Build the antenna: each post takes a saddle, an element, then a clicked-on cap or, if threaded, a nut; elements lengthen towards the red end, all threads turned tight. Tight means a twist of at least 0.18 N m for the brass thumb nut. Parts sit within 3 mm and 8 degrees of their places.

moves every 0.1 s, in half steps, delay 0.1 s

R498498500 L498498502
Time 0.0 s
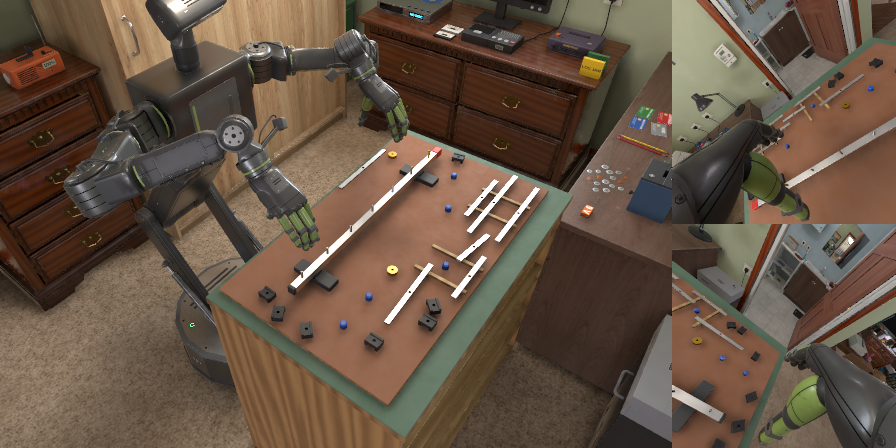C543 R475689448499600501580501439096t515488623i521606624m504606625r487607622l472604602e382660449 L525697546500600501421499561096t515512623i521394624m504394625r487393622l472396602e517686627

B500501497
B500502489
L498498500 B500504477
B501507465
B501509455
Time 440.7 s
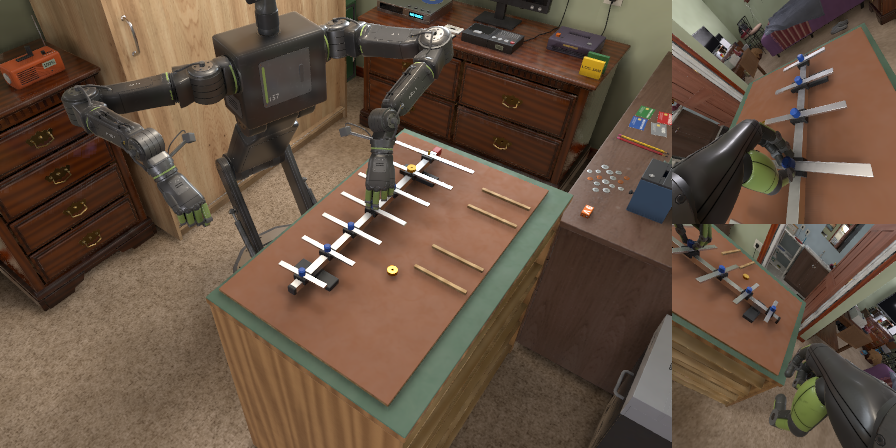C543 R410726492499600502575502434015t518526607i517568607m506543574r490540566l479539560e334679556 L521742527500600501513499599009t514465624i525441625m506443624r490460559l479460553e568671609

hold
Lt502490497i498507498m500502499l500499498
Lr499499499
L500494502l500499499
L500490502r499499499
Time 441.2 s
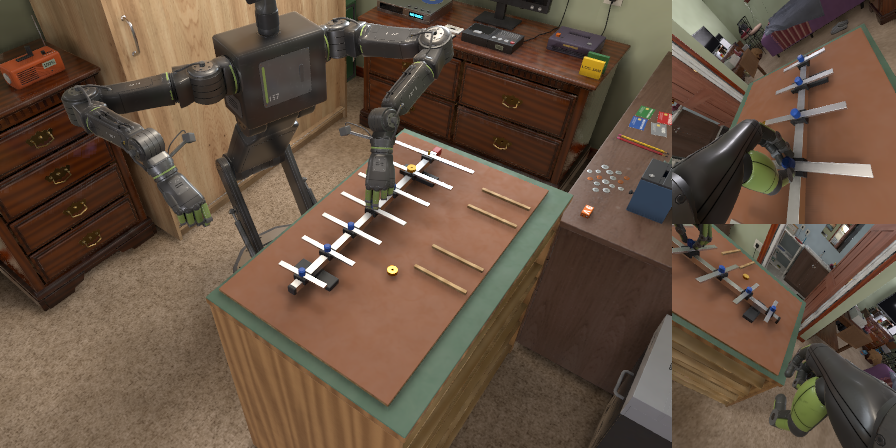C543 R410726492499600502575502434015t518526607i517568607m506543574r490540566l479539560e334679556 L521742527500600501513499599009t514465624i524440626m506443625r490458557l478459551e568670609

L500486502
L501484504
L501486504
hold
L502500502t503489497i498508497r500499500
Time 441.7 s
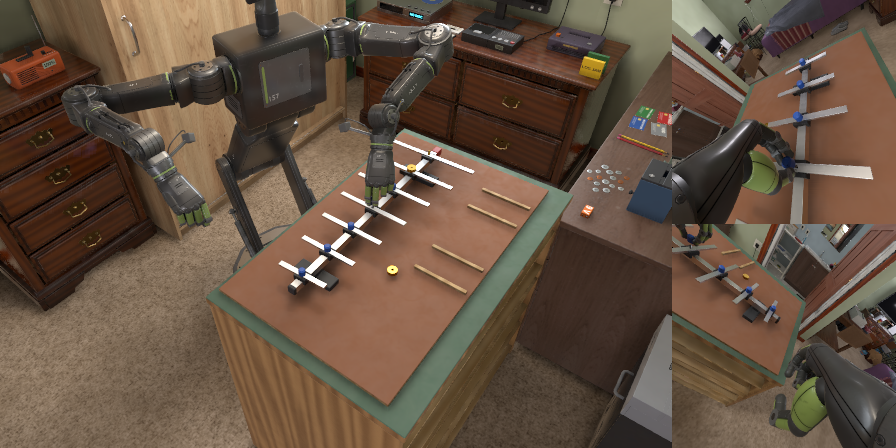C543 R410726493499600502575502434015t518526607i517568607m506543574r490540566l479539560e334679556 L521739527500600501513499599009t514465624i524440626m506443625r490458556l478458551e568669610

L502506502m500503499
L501510504
L501512504
L500510502t502488496i498509497
L500508502
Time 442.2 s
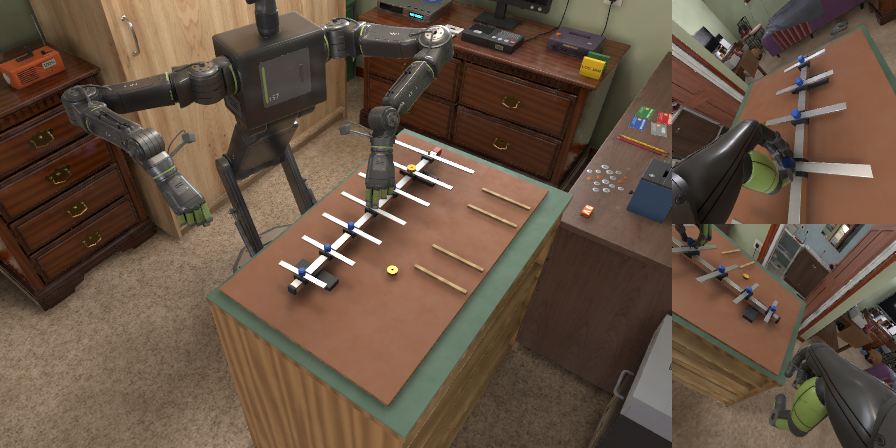C543 R410726492499600502575502434015t518526607i517568607m506543574r490540566l479539560e334679556 L521742527500600501513499599009t515465624i524440626m506443625r490457556l478458551e568671609

L500506502
L500506502t502486496i498510497m500504499
L498502502
L498500502t502486495
hold
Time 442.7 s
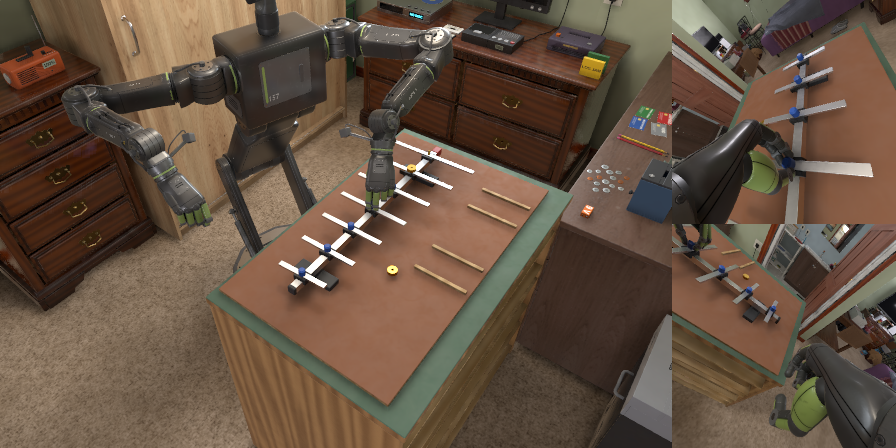C543 R410726492499600502575502434015t518526607i517568607m506543574r490540566l479539560e334679556 L521743527500600501513499599009t514466624i523441626m506443625r490457556l478458551e568672609

hold
hold
Lt501493498i499505498m500502499
Lt500500501i500500501m500501500
Lt500502500i500498500m500498500
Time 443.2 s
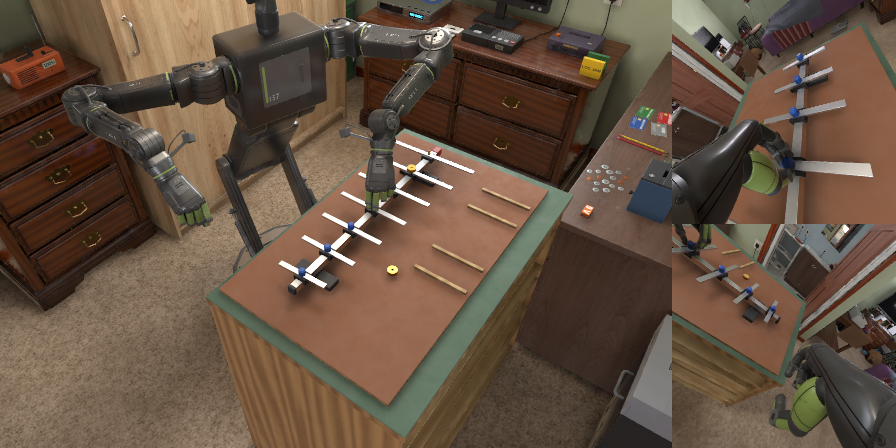C543 R410726492499600502575502434015t518526607i517568607m506543574r490540566l479539560e334679556 L521743527500600501513499599010t514467625i523440626m506443625r490457556l478458551e568672609

Lt500503500i500496500m500496500
Lt501505499i500493499m500491500r500501502l500501501
Lt501506500i500495500m500491500r500501504l501503503
Lt501503500m501495500l501502505
Lm501499500r500501506l500501503
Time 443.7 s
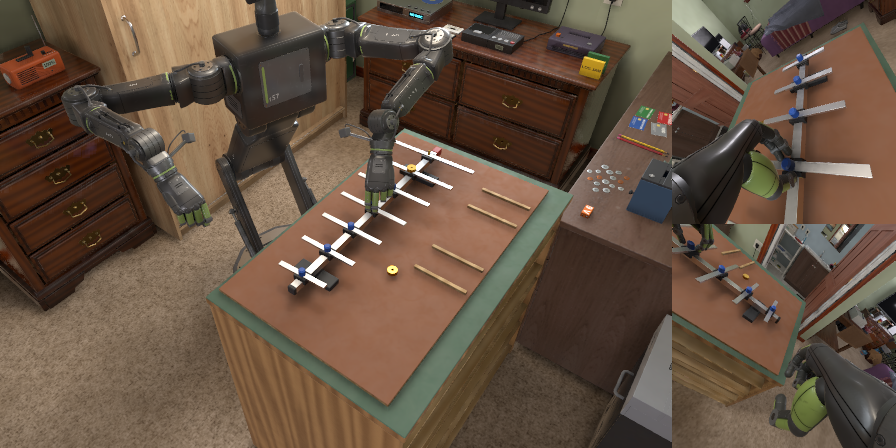C543 R410726492499600502575502434015t518526607i517568607m506543574r490540566l479539560e334679556 L521743527499600501513499599025t515473624i523434626m506433625r490458560l479461554e568672609

L503496504r500501505l500500502
Lt500499500m500501500r500501504l500500502
L500490502r500500502
L500484502r500500502l501500502
L500480502500502500500e498482500
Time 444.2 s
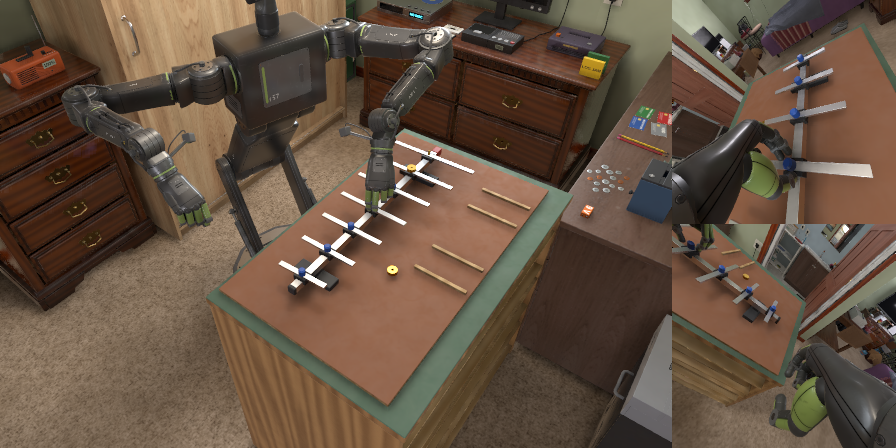C543 R410726492499600502575502434015t518526607i517568607m506543574r490540566l479539560e334679556 L521742527500600501513499599024t515472624i523434626m506434625r490459565l478461557e568671609

L500478502l501500502
L500480502l500500502
hold
hold
L500498502
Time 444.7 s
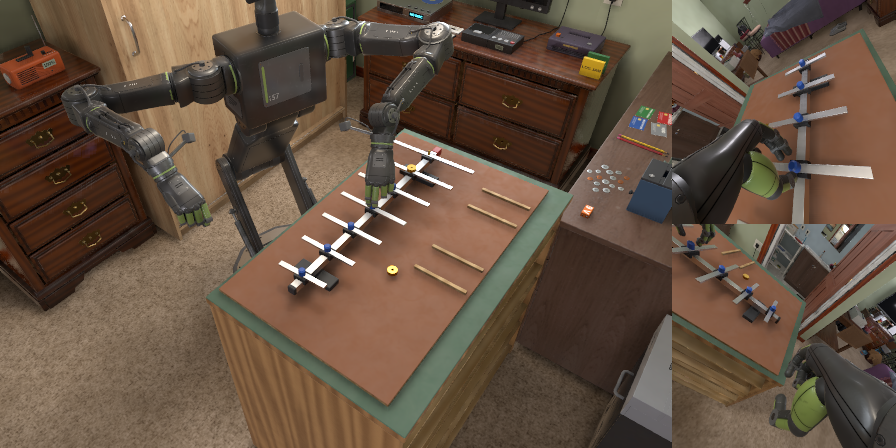C543 R410726492499600502575502434015t518526607i517568607m506543574r490540566l479539560e334679556 L521738526499600501514499599023t515472624i523434626m506434625r490459566l479461560e568668610

hold
L500498500t500495500i500507500m500505500
L499500496
L499500494t500495500i500507499m500505500
L500500498t500496500i500506499m500505500
L500500502t500496500m500505500
L501500504t500496500
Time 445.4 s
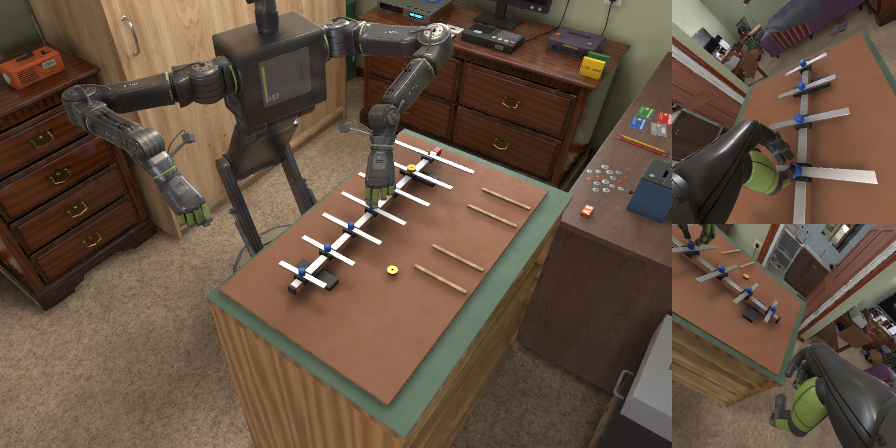C543 R410726492499600502575502434015t518526607i517568607m506543574r490540566l479539560e334679556 L521739525499600501514499599007t515465624i523444625m506442625r490459566l479461560e568668609

L501500504t501491497i499504499m500504498r500500499l500500499
L501502504t500498500i501500500m500501500r500501500l501500500
L500504502t501492497i500503499m500504498r500500499l501500499
L500504502t501486495i499506498m499507497r500500497l501500497
Lt499503502i500499501m500499501r500499500l500500501
